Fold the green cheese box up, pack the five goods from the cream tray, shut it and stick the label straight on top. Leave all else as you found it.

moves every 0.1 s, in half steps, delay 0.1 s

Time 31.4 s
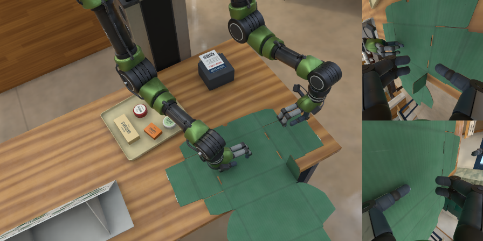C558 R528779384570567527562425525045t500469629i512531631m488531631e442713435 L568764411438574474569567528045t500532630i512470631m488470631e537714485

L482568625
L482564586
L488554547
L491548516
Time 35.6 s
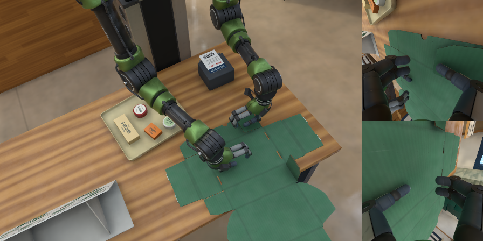C558 R528779384570567527562425525045t500468629i512531631m488531631e442713435 L528775417438574475569567528047t500534631i512470631m488470631e521718507

L572398481507460494500t500498499
R495512502 L568416453508434492500t500497499
R495494502 L561434426510414491500t500497499
R495478502 L546454420509400495500t500498499
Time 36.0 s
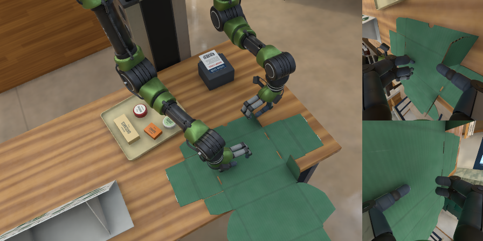C558 R528779384570566527562425525046t500468630i512531631m488531631e442713435 L539759415446577465564564542047t500534630i512470631m488470631e522718504

R495466502 L526468426501396503500
R481456503t500488501 L502486446494396515500
R461446505501498498500t500495500 L481498468486398527500
R430446505499500502500t500508497 L468508484483400538500
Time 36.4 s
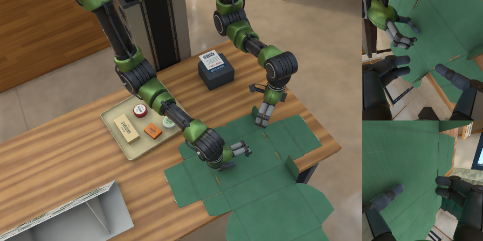C558 R527775384570565528560424524059t500455634i512531631m488531631e440714436 L546753402473578443530563572045t500532630i512470631m488470631e524718500

R402456505498500504500t500512496 L462510488484400546500
R380468504498500505500t500512497 L459510489493402551500
R368474503499498506500t500507498 L460510487502404555500
R367484510499498508500 L460508487513406560500
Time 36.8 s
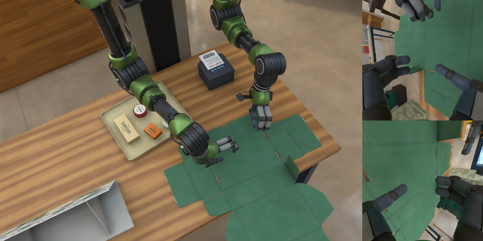C558 R513767384569567527562425525048t500465630i512531631m488531631e433716442 L540754399494568427473569567045t500532630i512470631m488470631e520718508

R371498520498500510500 L462508488521410562500
R378516539496500509500 L464504487528414565500
R385532554495500511500 L464502487535418565500
R397538560496500509500 L466502487541420566500
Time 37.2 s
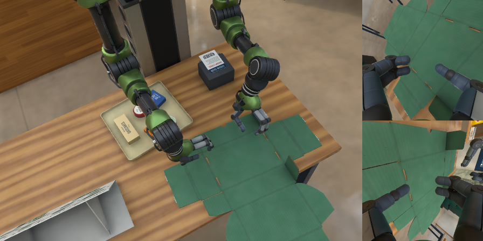C558 R491766386566570526565429526046t500468630i512531631m488531631e425718452 L535755396507576435422545544045t500532630i512470631m488470631e521718507

R416536553496500509500 L467502486547424568500
R442526538 L470504485551428568500
R469516521 L470504483555432570500
L473510486556438566500
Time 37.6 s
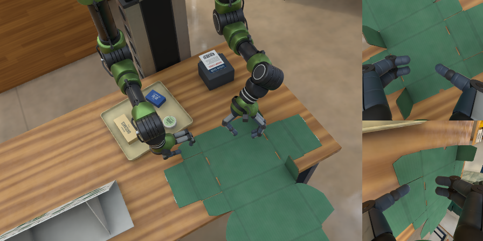C558 R476771395563574525568432528046t500468630i512531631m488531631e419717465 L529756394499591458400503509045t500532630i512470631m488470631e523717498

L475520487554446561500
L482542492544458550500
R499498502 L487570494529472534500
L492594499516484518500
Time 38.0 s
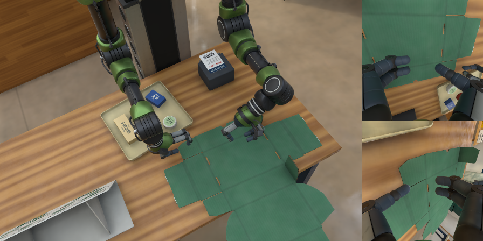C558 R475773396562574525569433528046t500468630i512531631m488531631e418717466 L524759392475595483408471473045t500532630i512470631m488470631e527716488

L496604500
L499598502501498503500
L500580504
L501562503
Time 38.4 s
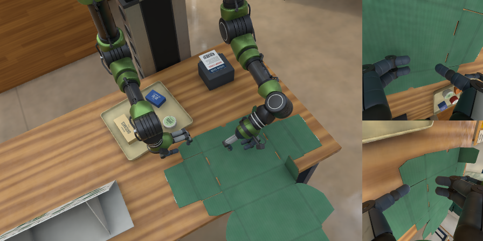C558 R475772396562574525569433528046t500468630i512531631m488531631e418717466 L523775392468594488413466465045t500532630i512470631m488470631e528715485

L501546503
L499534502
L499524502
L498522504i500498501m500498501
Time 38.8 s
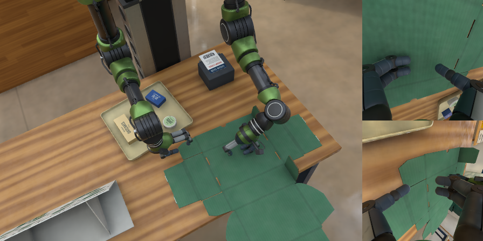C558 R475772396562574525569433528046t500468630i512531631m488531631e418717466 L523784392468594487413466465044t500532630i512471630m488471630e529714483

hold
Li500496502m500496502
Lm500496503
L497518503i500495503m500495503
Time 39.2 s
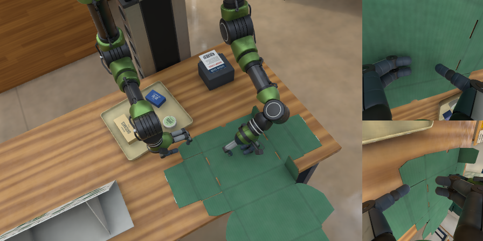C558 R475772396563574525569433528046t500468630i512531631m488531631e418717466 L524784392470595488412468464042t500532630i512473629m488472629e529714483

Li500494504m500494504
hold
Li500493504m500493504
R501502498 Lm500493505
R503502497 Li500492505
Lm500492505
Li500491505
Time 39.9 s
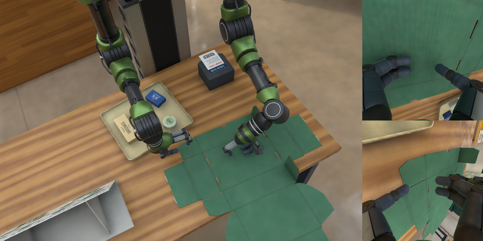C558 R475772396563574525569433528046t500468630i512531631m488531631e418717466 L524784392471595488412468464043t500532630i512472629m488472629e529714483

Lm500491505
Li500490505m500491506
Lm500490506
R501502498 Li500490505
R496508494 Li500489505m500490506
R493518491500498500500 Lm500489506
R493526491 Li500488505
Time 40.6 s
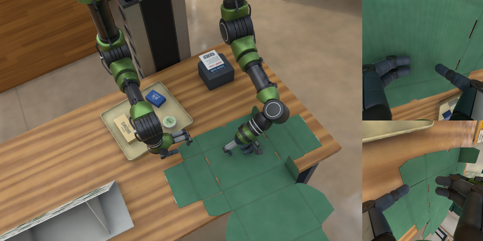C558 R475773396562574525569433528046t500468630i512531631m488531631e418717466 L523784391470595488412468464043t500532630i512471630m488471630e529714483

R496532494 Lm500489506
R501536498 Li500488505m500488506
R504538500
R512530503 Li500487505m500488506
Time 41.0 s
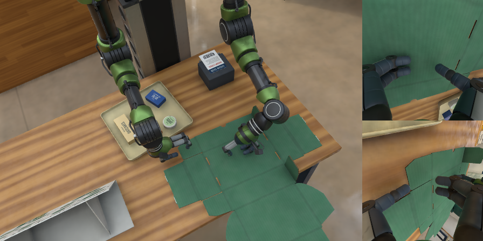C558 R474778395562574525568433529046t500468630i512531631m488531631e419717465 L523784391470595488412468464044t500532630i512471630m488471630e529714483

R516518503
R517508505 Lm500487506
R517506505 Li500487505
R515504505
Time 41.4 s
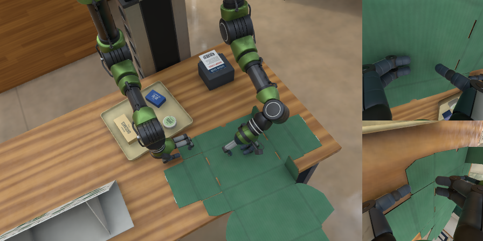C558 R476781395562574525568433529044t500470628i512531631m488531631e419717464 L523784391470595488412468464044t500532630i512471631m488471630e529714483

Li500486505
R508498501t500498502 Lm500487505
R508494501t500498502 Lm500487505
R508482501t500498502 Lm500487505
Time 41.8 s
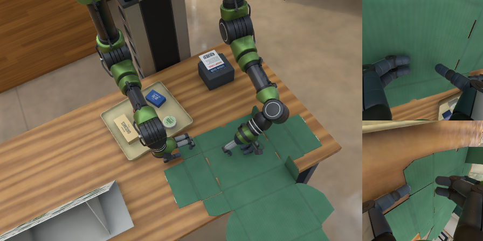C558 R476781396562575525569433529045t500469629i512531631m488531631e419717464 L523783391470595488412468464045t500532630i512470631m488470631e529714483

R508470501
R514456504 Li500486504
R519446506t500502500
R530440511t500504500
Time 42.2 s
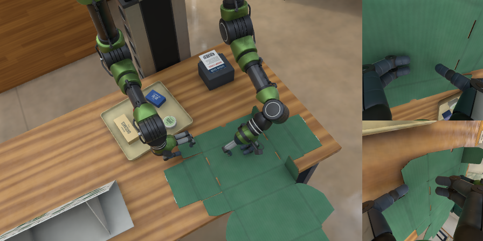C558 R477776396562574525569433529049t500465631i512531631m488531631e418717465 L523783391470595488412468464045t500532630i512470631m488470631e529715483

R541440516 Lm500487505
R556444522t500506499
R567452527t500506499
R579466530
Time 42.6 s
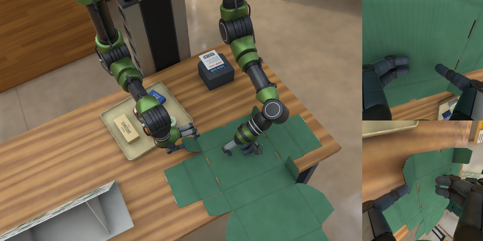C558 R483766398562575524569434529045t500469629i512531631m488531631e418717464 L523783391471595488412468464046t500532630i512469631m488469631e529714483

R584478532
R588494534
R586510533t500496502 Li500487504m500488505
R581528533t500495502
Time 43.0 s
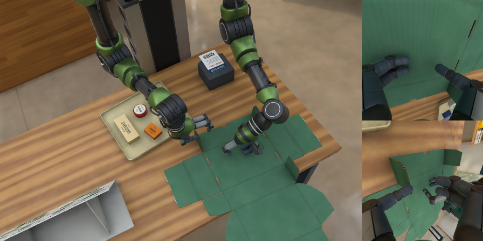C558 R496762404562575525569433529040t500474628i512531631m488531631e418717461 L523783391470595487412468464046t500532630i512469631m488469631e529714483

R574542530t500493503
R563556525t500492503 Li500487504
R553562519
R539570515
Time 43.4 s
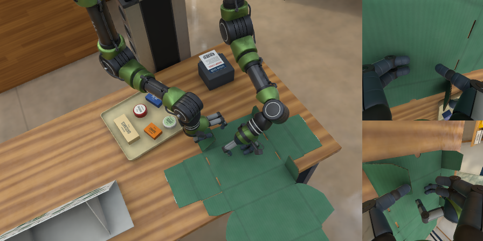C558 R507769409562574525568433529046t500467631i512531631m488531631e421718457 L523783391470595488412468464045t500532630i512469631m488469631e529715483

R526568509t500499500 Li500488504
R515550505
R508528501500500500500t500500499
Lm500488505
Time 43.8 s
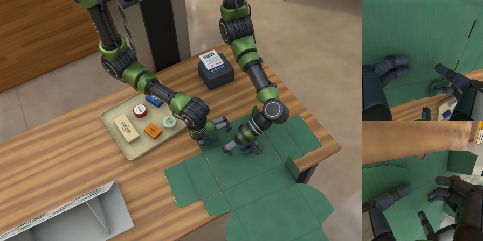C558 R511778410562574525568433529044t500470629i512531631m488531631e423718455 L523783391470595488412468464045t500532630i512469631m488469631e529714483

hold
hold
Rt500495503
R502496501t500494504
R496476498t500493504
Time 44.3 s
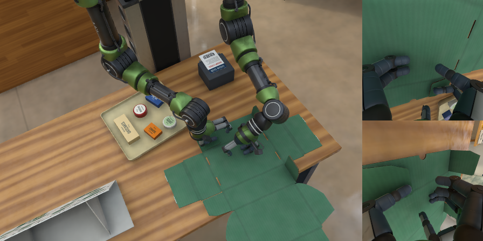C558 R511779410562575525569434529043t500471627i512531631m488531631e423718455 L523783391470595488412468464045t500532630i512469631m488469631e529714483

R480446500503500497500
R458412506503500493500t500496502
R439400524506500485500 Lm500488505
R424412550509500480500t500501500
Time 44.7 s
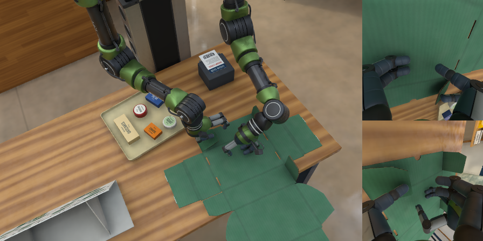C558 R507769411563573526567432528049t500465631i512531631m488531631e421718457 L523783391470595488412468464045t500532630i512470631m488470630e529715483

R424450565510500478500t500503498
R435498568509500480500t500504498 Li500487504
R457536549506500485500
R480558522504500491500
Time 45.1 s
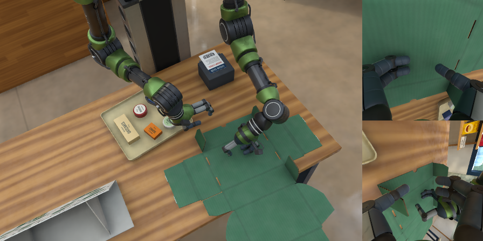C558 R496762420571564529559423525046t500467630i512531631m488531631e409715470 L523783391470595487412468464045t500532630i512470631m488470631e529714483

R498554495
R509538480
R513512471 Lm500487505
R514488467
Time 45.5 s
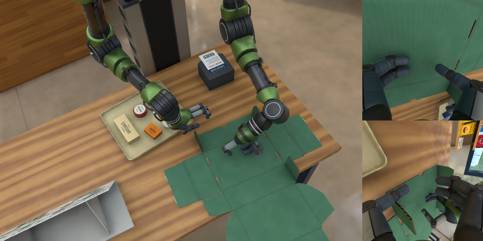C558 R495769420573561530557421524045t500468630i512531631m488531631e407715473 L523783391470595488412468464045t500532630i512470631m488470630e529714483

R517470462
R521456452
R525454443
R529456434
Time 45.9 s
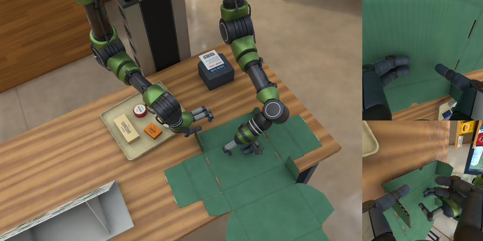C558 R497765415573562529557421523045t500469629i512531631m488531631e411716469 L523783391470595487412468465045t500532630i512470631m488470631e529714483

R532466427500498500500
R534478423
R534490421
R534504421t500497501
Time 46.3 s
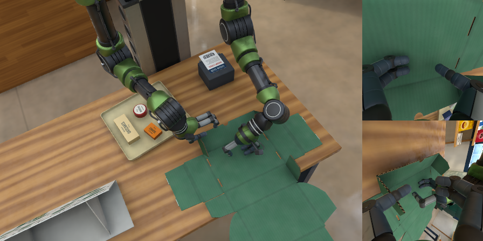C558 R502759403573562529557421523043t500471628i512531631m488531631e419717461 L524783391471595487412468465046t500532630i512468631m488469631e529714483

R534516423 Li500490504
R532528427t500495502 Lm500489505
R525522443t500494502
R513504471t500493503 Lm500489504
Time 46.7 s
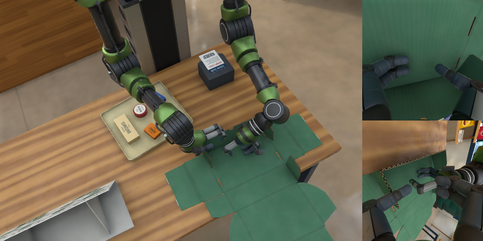C558 R507760391572562529558422524041t500472628i512531631m488531631e427717450 L524783391471595487412468465046t500532630i512468631m488469631e529714483

R503476484t500492503
R494448478 Li500490504
R485446445499500502500 Li500491504
R472468405497500507500t500499500
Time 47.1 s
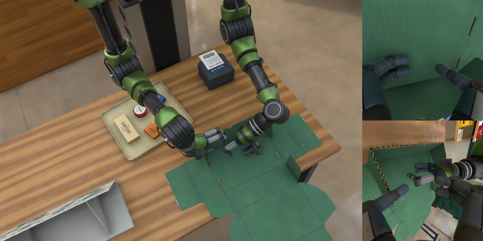C558 R507756387573562530557421524049t500465631i512531631m488531631e429717446 L524783391471595487412468465046t500532630i512469631m488469631e529714483

R460502371494500515500t500502499
R449534356493500521500t500504499
R448560353492500523500t500503499
R454578356491500520500t500502499
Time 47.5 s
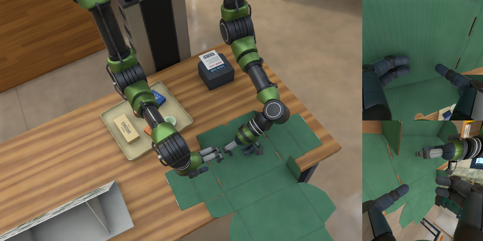C558 R500756366568568528563427526047t500467630i512531631m488531631e434714434 L524783391471595487412468465046t500532630i512469630m488470631e529714483

R466584372494500515500
R479578397 Li500492504
R491558431
R496534463
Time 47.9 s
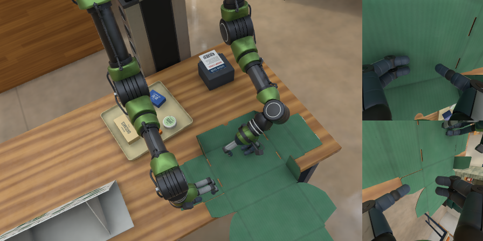C558 R495769346562573527568432528045t500468629i512531631m488531631e439708416 L524783391471595487412468464046t500532630i512469630m488470630e529714483

hold
hold
hold
hold
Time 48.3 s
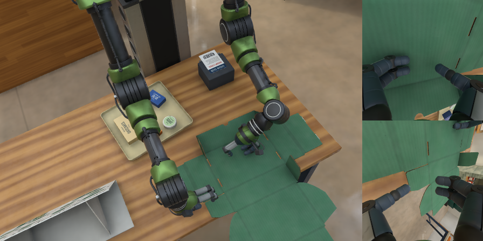C558 R495772343562574526568433528045t500468629i512531631m488531631e440705412 L524783391471595487412468464045t500532630i512469630m488470630e529714483

Lm500488505
Li500492505
R504502502
Li500493505
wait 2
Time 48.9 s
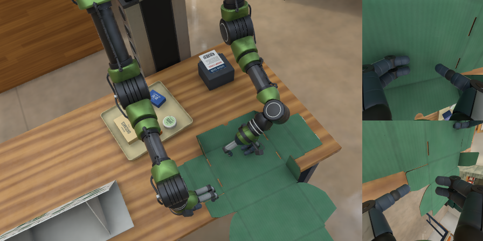C558 R495773343562574526569433528045t500468629i512531631m488531631e440705412 L524783391471595487412468464045t500532630i512469630m488470631e529714483

hold
R509508495500498500500
R516516489500496500500
R517524490500494500500
R514530493
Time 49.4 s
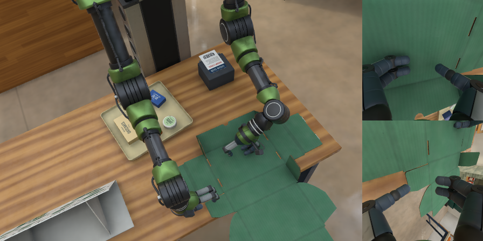C558 R496774342562574526568433529045t500468629i512531631m488531631e441704411 L524783391471595487412468464045t500532630i512469630m488470631e529714483

R509536500 Lm500487505
R508538501
R509532504
R515520506
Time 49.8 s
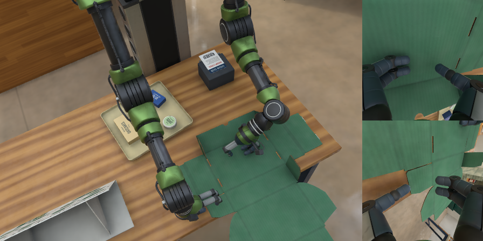C558 R498779342561574528568433530045t500468629i512531631m488531631e443702408 L524783391471595487412468464045t500532630i512469630m488470631e529714483

R516508507
R518504510
Rt500498501
R510502507
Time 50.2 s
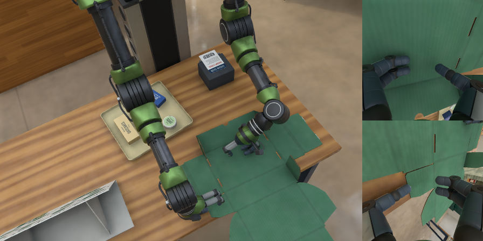C558 R500781342561574527568433531044t500470628i512531631m488531631e444702407 L524783391471595487412468464045t500532630i512469631m488470631e529714483

R507500505t500499502 Lm500487505
R507494505
R507482505
R508470506
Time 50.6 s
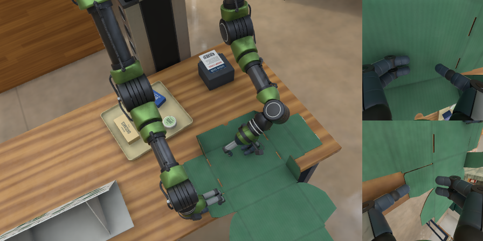C558 R500780342561575527568434531047t500467629i512531631m488531631e444702407 L524783391471595487412468464045t500532630i512469631m488470631e529714483

R512456507
R519446511t500504500 Li500494505
R530442515t500505499
R541442520t500506499
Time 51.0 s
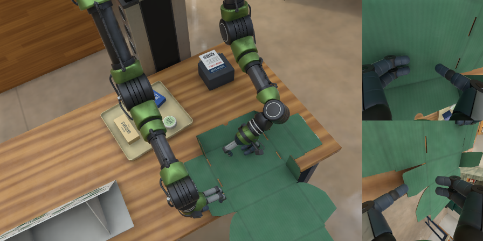C558 R501774343561575527568434531049t500464631i512531631m488531631e444703410 L524783391471595487412468464045t500532630i512469631m488470631e529715483

R554446526t500506499 Lm500487504
R567452531t500506499
R576466535
R582478538t500500501
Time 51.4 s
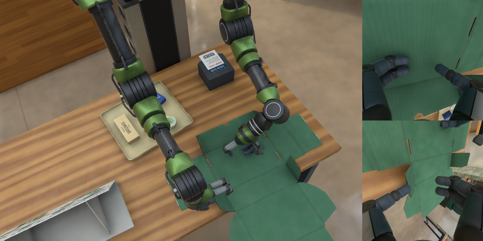C558 R508765346561575527568434531042t500471628i512531631m488531631e446704412 L524783391471595487412468464046t500532630i512469631m488470631e529714483

R584494539t500498502 Li500494504
R584508539t500496503
R578526536t500495503 Lm500486504
R571542533t500494502
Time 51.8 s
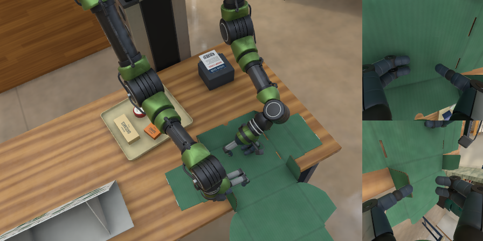C558 R521762352561575527568433531040t500474628i512531631m488531631e451703413 L524783391471595487412468464045t500532630i512469631m488470631e529714483

R560556528t500493502
R551564524t500495501
R536568518
R526568511
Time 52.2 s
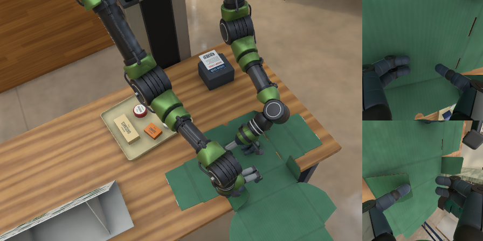C558 R532770357561574528568433530046t500467631i512531631m488531631e457700412 L524783391471595487412468464045t500532630i512469631m488470631e529715483

R515550506t500499500
Rt500500499
hold
Lm500486504
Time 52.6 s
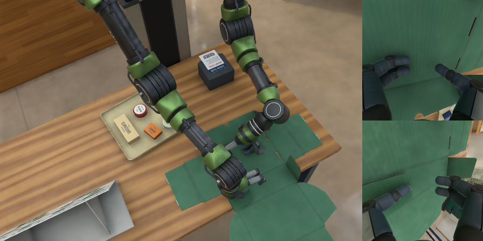C558 R535778358561574527568433530044t500470628i512531631m488531631e461697410 L524783391471595487412468464045t500532630i512469631m488470631e529714483

Rt500495503
Li500495504
R498494504t500494504
R490472498
R471442492t500494503
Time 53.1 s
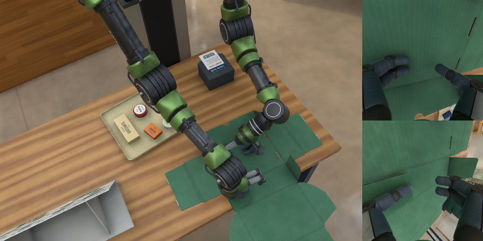C558 R535778358561575527568434531044t500470628i512531631m488531631e461697410 L524783391471595487412468464045t500532630i512469630m488470631e529714483

R446406479
R413396479
R384412486t500502499 Li500494505m500485505
R360442500t500503499
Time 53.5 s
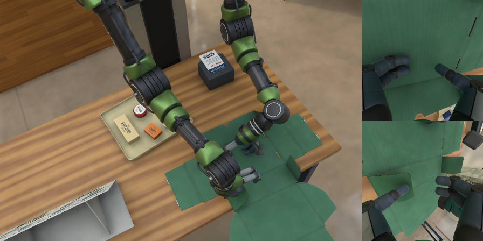C558 R528766355561574527568433530049t500465631i512531631m488531631e454702414 L524784391471595487412468464045t500532630i512470630m488470630e529715483

R345472511t500503499
R337494518t500502499
R334512521 Lm500485505
R337528518
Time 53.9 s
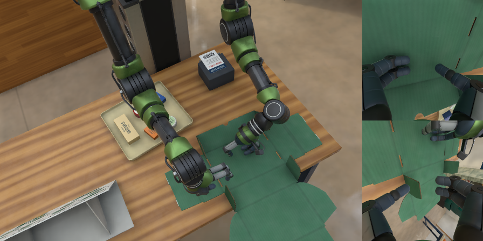C558 R504759356561574527568433530046t500468630i512531631m488531631e441710422 L524783391471595487412468464045t500532630i512469630m488470630e529715483

R341548514 Lm500484505
R359564508
R384576506
R418574503
